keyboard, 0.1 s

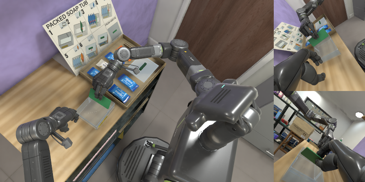R -68 785 376, -30 81 -50, -43 -58 -69, 0, tips 14 39 124, 23 53 125, 6 52 125, -10 43 56, -22 42 51. L -180 784 238, 0 100 0, -43 0 -90, 31, tips 15 -24 124, 24 -70 126, 6 -70 126, -10 -41 66, -22 -39 59. Base. Camera 1733, 12 88 47, 99 -13 0

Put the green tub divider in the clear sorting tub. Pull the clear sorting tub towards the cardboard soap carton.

R> f2 L> x1
